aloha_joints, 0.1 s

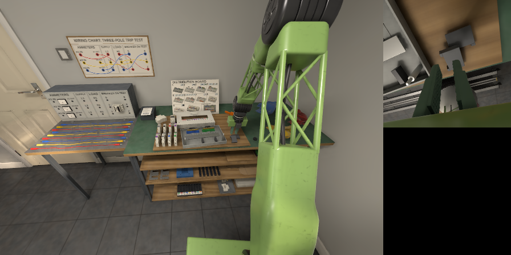R joints 4 33 119 1 22 -8, 755 -43 75, 11 0 -99, 7 -100 1, 20. Torso joints 581. Base. Head 3 38. Camera 25 199 694, 78 4 -62, 6 -100 0
[0.065, 0.569, 2.075, 0.018, 0.391, -0.147, 0.19, 0.581, 0.000, 0.000, 0.000, 0.056, 0.671]

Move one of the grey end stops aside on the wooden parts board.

[0.082, 0.578, 2.101, 0.014, 0.345, -0.267, 0.19, 0.581, 0.000, 0.000, 0.000, 0.055, 0.671]
